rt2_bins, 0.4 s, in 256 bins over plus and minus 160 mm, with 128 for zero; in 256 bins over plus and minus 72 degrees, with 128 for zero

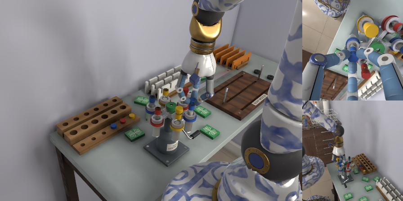R 323 -129 222, 0 0 -100, 100 -2 0, 14, tips 0 -14 146, 13 8 146, -14 8 146. Base. Camera -12 408 653, 55 -60 -58, -71 -70 5

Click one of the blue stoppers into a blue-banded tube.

0 128 128 128 128 128 128 221 128 111 136 148 140 140 109 138 139 128 128 128
